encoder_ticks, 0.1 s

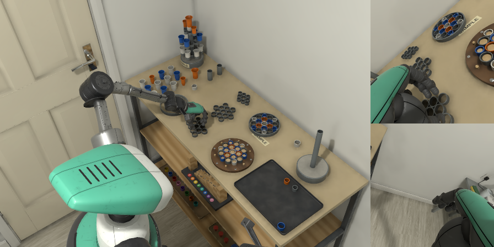R joints 77 68 -42 129 70 -95 52, 454 -229 262, 0 0 -100, 100 0 0, 96, tips 15 -12 123, 21 106 124, 4 106 125, -13 107 122, -28 104 102. L joints 24 121 -53 107 91 -14 30, 403 576 78, 3 0 -100, -95 -32 -3, 33, tips 15 -23 125, 23 -69 125, 6 -72 126, -10 -40 66, -22 -39 59. Torso joints 220. Base. Camera 154 -680 1395, 11 69 -71, 97 -23 -8
2921,2821,1565,3519,2840,969,2638,96,15,-12,123,21,106,124,4,106,125,-13,107,122,-28,104,102,2319,3421,1449,3269,3085,1893,2390,33,15,-23,125,23,-69,125,6,-72,126,-10,-40,66,-22,-39,59,220,0,0,2048

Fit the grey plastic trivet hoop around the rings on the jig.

2922,2821,1565,3519,2839,969,2638,96,15,-12,123,21,106,124,4,106,125,-13,107,122,-28,104,102,2355,3429,1383,3235,3151,1900,2339,28,15,-25,125,23,-67,125,6,-69,126,-10,-40,66,-22,-39,59,220,0,0,2048
